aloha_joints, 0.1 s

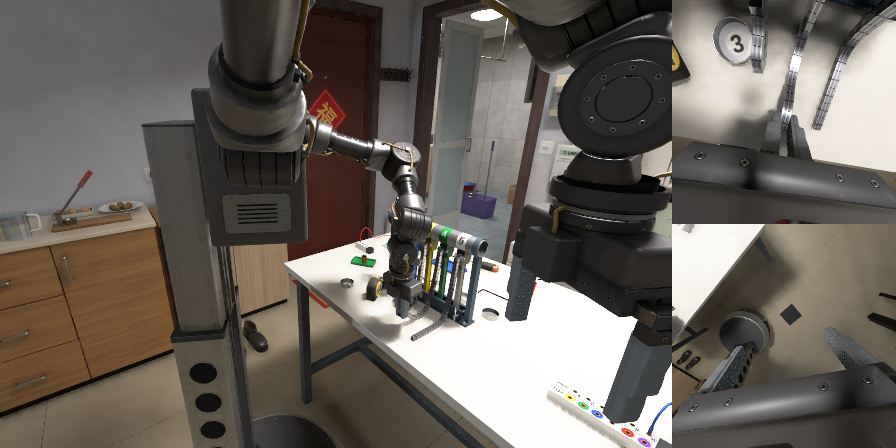R joints -4 128 -7 121 -60 26 127, 345 -532 420, 0 0 -100, 0 -100 0, 110. L joints 77 0 -124 95 -60 -20 33, 410 52 51, 8 4 -100, 47 -88 0, 10. Torso joints 841. Base. Camera 115 -745 623, 12 94 -33, 99 -12 0
[1.343, -0.007, -2.166, 1.657, -1.045, -0.352, 0.585, 0.09, -0.070, 2.226, -0.124, 2.113, -1.039, 0.449, 2.219, 1.00, 0.841, 0.000, 0.000, 0.000]

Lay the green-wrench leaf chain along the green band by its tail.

[1.461, 0.031, -2.120, 1.768, -1.088, -0.259, 0.637, 0.00, -0.069, 2.226, -0.124, 2.113, -1.039, 0.449, 2.219, 1.00, 0.840, 0.000, 0.000, 0.000]
